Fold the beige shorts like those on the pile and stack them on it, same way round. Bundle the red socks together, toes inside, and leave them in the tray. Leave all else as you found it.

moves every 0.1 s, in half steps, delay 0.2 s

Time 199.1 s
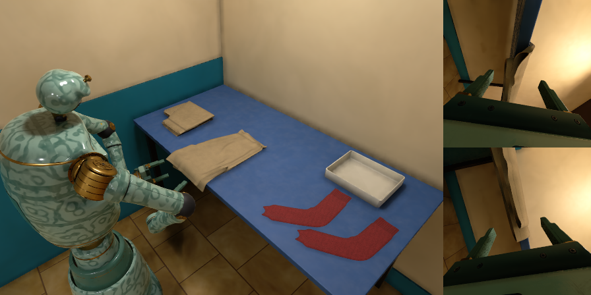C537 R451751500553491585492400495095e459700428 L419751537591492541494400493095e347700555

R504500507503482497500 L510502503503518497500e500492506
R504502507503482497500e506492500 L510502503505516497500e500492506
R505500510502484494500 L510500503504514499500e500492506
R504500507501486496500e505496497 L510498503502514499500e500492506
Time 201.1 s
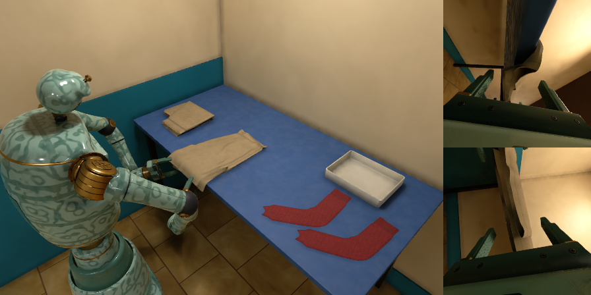C537 R459751509526483595484402487095e462697427 L429751543598483513485402487095e347697557

R508498507 L508496509e498502499
R508496507 L508496509
R508496509501500498500e499502498 L506498506502500501500
R508498509e497506495 L508496507502500499500
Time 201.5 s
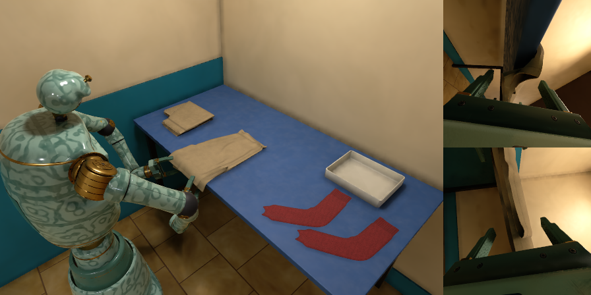C537 R461751510526482595484402486095e462697426 L431750544598482513484402487095e346698557

R509498505 L508496507e496504499
R508496507 L508496507e494506498
hold
hold
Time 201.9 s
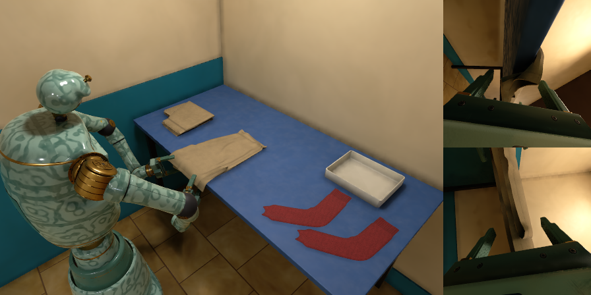C537 R463750512526482595483402486095e462698426 L433750546597482513483402485095e346698556

hold
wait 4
L499498498
hold
hold
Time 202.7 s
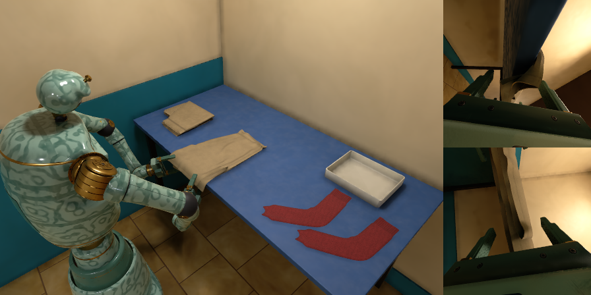C537 R463750513526482595483402486095e462698426 L433750546597482513484402486095e346698556

hold
R499492498502500501500e501502490 L498494499
R499486498e505500485 L498488499
R495484494e507496483 L496482499501500498500
R494482494e509494484 L495480496
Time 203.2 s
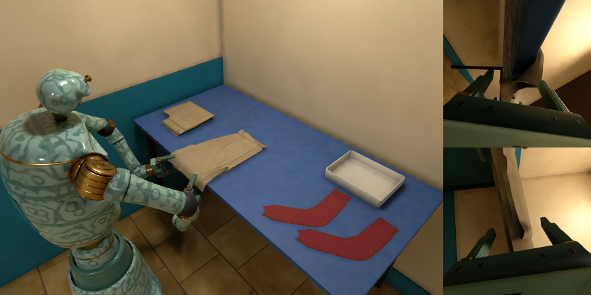C537 R463749512526481595483403485095e462698425 L433749546597482513484402486095e345697557

R492480493 L492480493
R490480491 L490482491
R489482488 L486482490
R485482487502500499500 L485482487
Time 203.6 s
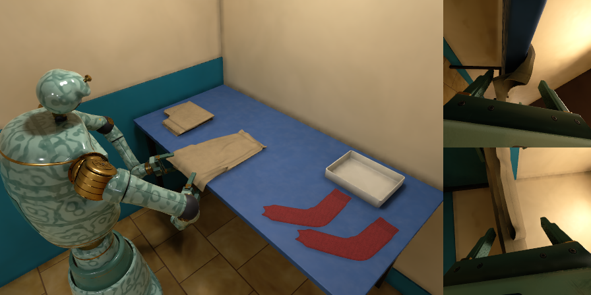C537 R462746511526481595483403485095e463696422 L432746545597481513483403485095e344696559

R486482490 L487484488e479498508
R490484493 L492484491e479500506
R494484494500500500500 L493484496
R495486494 L495486496
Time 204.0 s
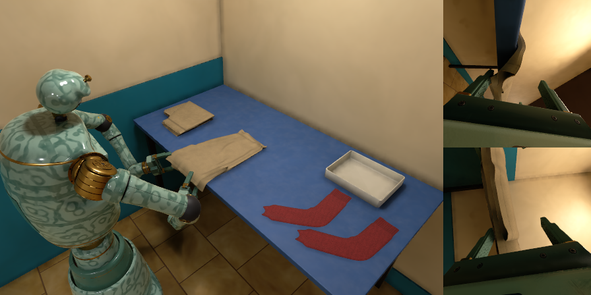C537 R459742509526480595483403484095e465695420 L430742543597481513483403485095e341694561

L497492497
R498496499
hold
hold
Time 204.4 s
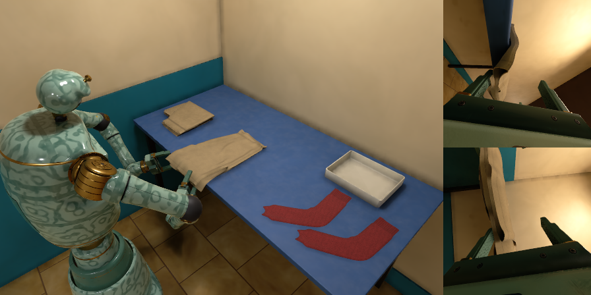C537 R458740508526481595483403485095e467693418 L428740542597481513483403485095e339693562

R500500500500500500497 L500498500500500500497
R502502501 L502500501
R503502503498500501497 L503502503499500502497
R505504506497500503500 L505504504497500503500
R506504506497500503497 L505504504497500503497
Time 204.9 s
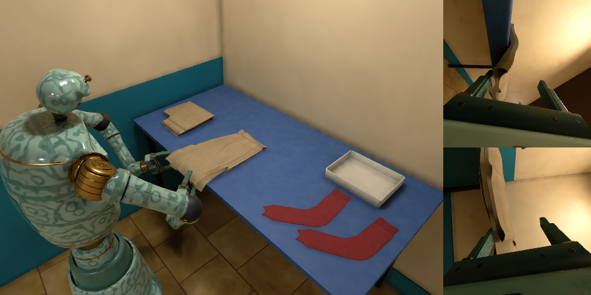C537 R458740508526480595483403485092e466693419 L429740543597481513483403485092e339693562

R506506506497498503500e499502496 L507506504497500503500
R506504506497498503497e500502492 L506504506497500503497
R505506504497500503500 L506504506
R505502506497500503497 L505502504499500502497
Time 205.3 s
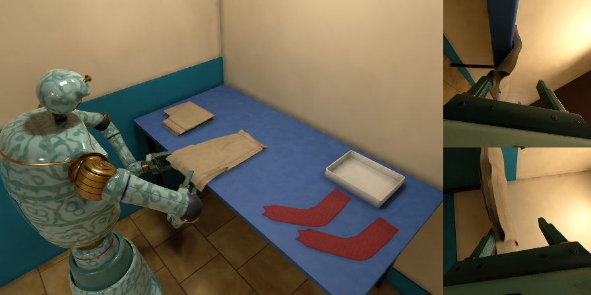C537 R460741510526483595485402486086e467693419 L430741543598483513485402487086e340693562

L502502501499500502500
R500500500500500500497 L500500500499500502497
hold
R498498499500500500497 L500498500500500500497
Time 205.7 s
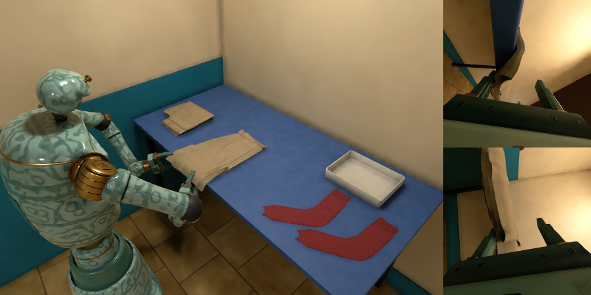C537 R461742511526485595487402488080e467693418 L431742544598485513487402488080e341693562

R500498500
R500498500500500500497 L498498499500500500497
hold
R500500500500500500497 L500498500500500500497
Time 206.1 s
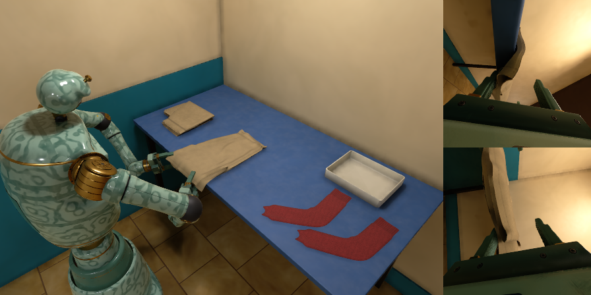C537 R461742511526485595487402488071e467693418 L431742544598486513487402489072e341693563

hold
R498500499500500500497 L500500500500500500497
R498498499
R498498499500500500497 L498500499500500500497
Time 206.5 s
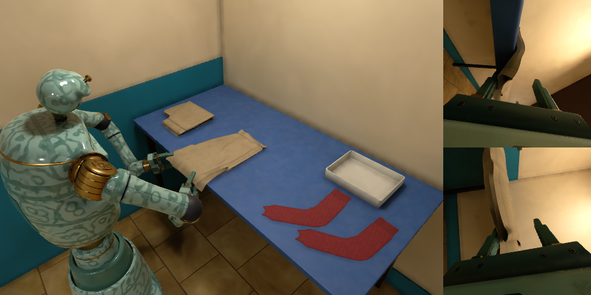C537 R461742511526485595487402488068e467693418 L431742544598486513487401489069e341692563

hold
R501500498500500500497 L500498500500500500497
hold
R500498500500500500497 L500498500501500498497
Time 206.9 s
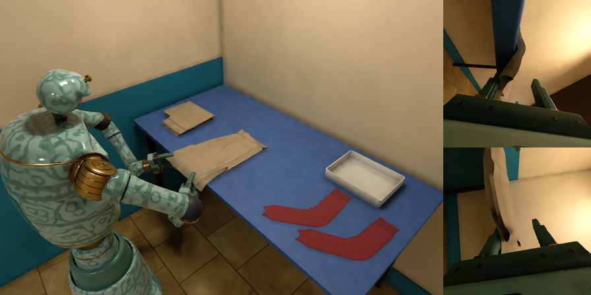C537 R461742511526485595487402488062e467693418 L431742544598486513487401489063e340693563

hold
R500498500500500500497 L499500498500500500497
hold
R498500499500500500497 L500498500500500500497
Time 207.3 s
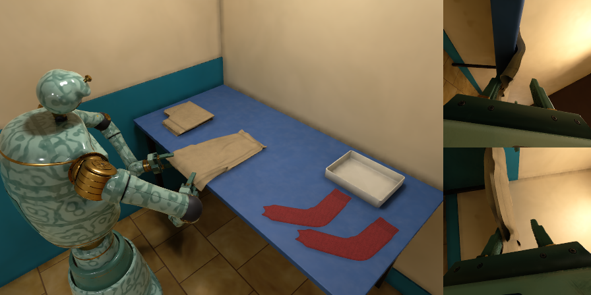C537 R461742511526486595487401489053e467693418 L431742544598485513487402488054e341693562

L500498500
R500500500500500500497 L500498500500500500497
hold
L498500499500500500497
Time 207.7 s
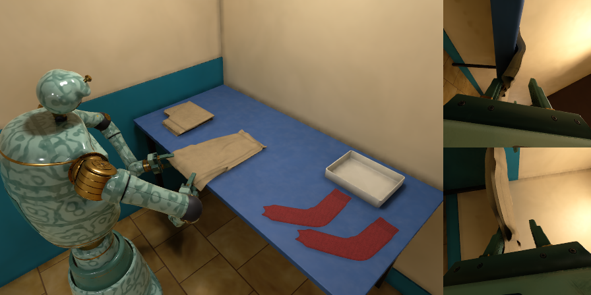C537 R461742511526486595487401489047e467693418 L431742544598485513487402489048e340693563

L498500499
hold
hold
R498498499500500500497
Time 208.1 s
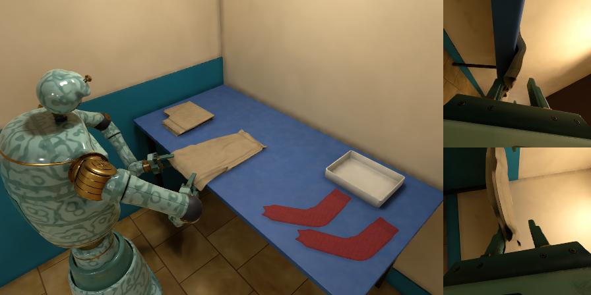C537 R461742511526486595487401489047e467693418 L431742544598485513487402489045e340693563

L500500500500500500493
R502500501499500502493 L501500502499498502500
R504504501498500501500 L503502503497498503493
R505506504497500503493 L503504503497500503500
R505506504497500503500 L503506503497500503493
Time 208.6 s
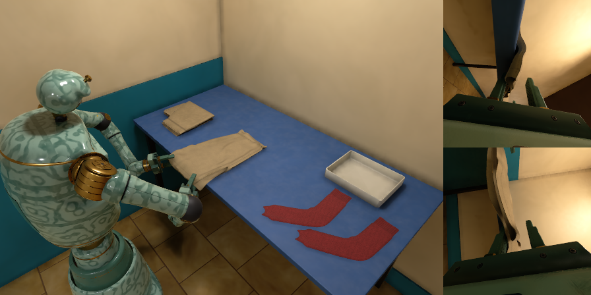C537 R461742511526486596488401489037e467693418 L431742545598486514488401489031e340693563

R503504503497500503493 L503506503497500503500
R501504502497500503500 L503504503497500503493
R501502502498500501493
L500500500500500500493
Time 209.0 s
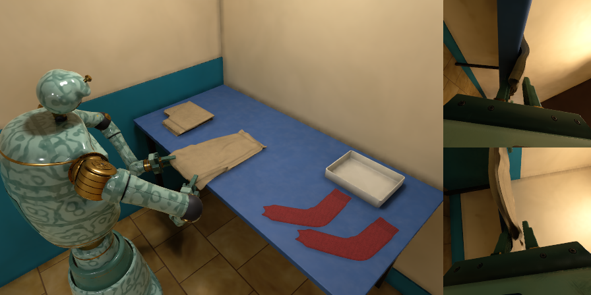C537 R462743512526489596490401491023e467693419 L432743545598489514490401491017e341692563

R500498500500500500493 L500500500500500500500
L500500500500500500496
R499498498500500500497
L498500499500500500497
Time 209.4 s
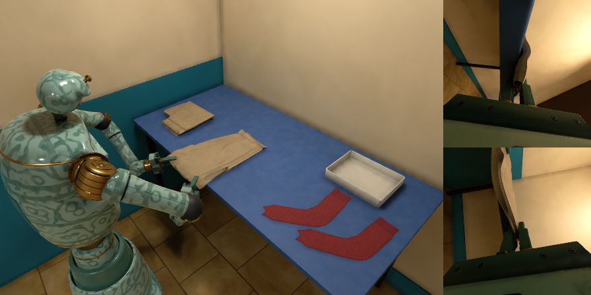C537 R462744512526490596491401492009e467693419 L432744546598489514490401492011e341692563

R500500500500500500497
R500500500
L500498500500500500497
hold
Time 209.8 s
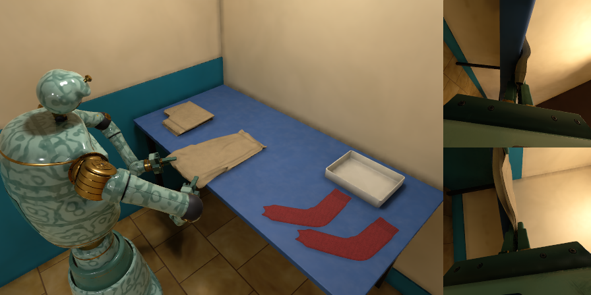C537 R462744512526490596491401492005e467693419 L432744546598489514490401492006e341692563

hold
hold
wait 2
L498500499e475516494
Le453530490
